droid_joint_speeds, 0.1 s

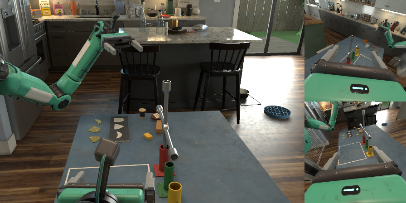R joints 35 36 -2 109 -70 90 -40, 536 -217 332, 5 95 -31, 100 -5 2, 110. L joints 23 50 27 107 -67 84 -32, 521 426 415, 52 -83 -20, -85 -53 1, 103. Torso joints 630. Camera 591 -603 644, 2 92 -39, 100 -2 1

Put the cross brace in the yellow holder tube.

[0.00, 0.00, 0.00, 0.00, 0.00, 0.00, 0.00, 0.00, -0.07, 0.24, -0.25, 0.43, -0.53, -0.36, 0.74, 0.06, 0.000]
